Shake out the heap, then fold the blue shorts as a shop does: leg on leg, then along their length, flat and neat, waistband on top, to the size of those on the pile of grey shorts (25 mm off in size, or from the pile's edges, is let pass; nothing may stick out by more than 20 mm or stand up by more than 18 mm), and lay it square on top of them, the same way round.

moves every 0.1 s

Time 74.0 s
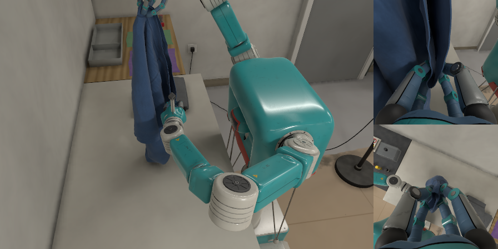C543 R476579447452581467509542590000t500491624i509500625m500505627r490500624e528587508 L493662444496521598570431518005t500509624i507500626m500491626r493500626e529632331

R502498502498504499500 L501494493497500501500
R501498504496507498500 L502490486494499503500
R502498506495509497500 L502488483493497503500
R501499506494509496500 L502489482493497503500
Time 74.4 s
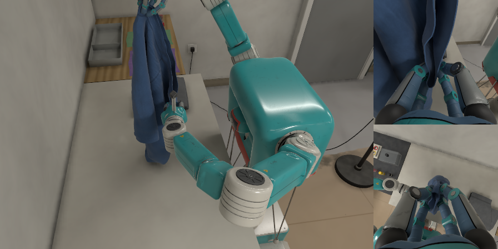C543 R476579449451581468520546586000t500491624i509500625m500505627r490500624e528587510 L493658438493529595571435525005t500509624i507500626m500491626r493500626e534625330

R500499506494509496500 L502488481493498503500
R500499505494510496500 L502487481493498503500
R501498505494510496500 L502486481493497503500
R502498506494510496500 L502486480492497503500
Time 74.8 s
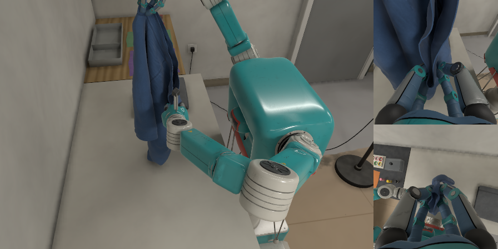C543 R475579451452581467535552578000t500491624i508500625m500505627r490500624e527587512 L493654430488538592573441535005t500509624i507500626m500491626r493500626e543616328

R501499506493511496500 L502485480492497503500
R500500506493511496500e503499509 L501485480492497503500
R500500506493511496500 L502485480491497503500
R501499506493512496500 L502484480491497504500
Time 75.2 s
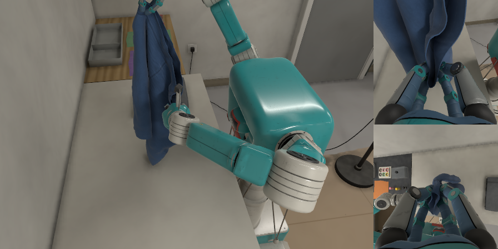C543 R475580453451581467551557565000t500491624i508500625m500505627r490500624e528586516 L493648421482549585574449545004t500509624i507500626m500491626r493500626e554608327

R501499506493512496500 L502483480491497504500
R501499506493512495500 L501483480491497503500
R501500506493512495500 L501482480491497503500
R500500506492512495500 L501482480491497504500e517496497
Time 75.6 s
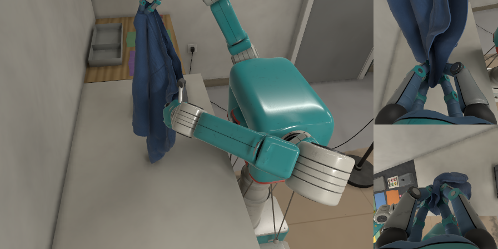C543 R475581456451581467565559548000t500491624i508500625m500505627r490500624e528586519 L493641412475558577574459554004t500509624i507500626m500491626r493500626e563602327

R500500506492512495500 L501482481491497504500e514500495
R501500506492512495500 L501482482491496504500e512500496
R501500505492513496500 L501480484491496504500e510498498
R501500506493513496500 L500478485491497504500e507498499
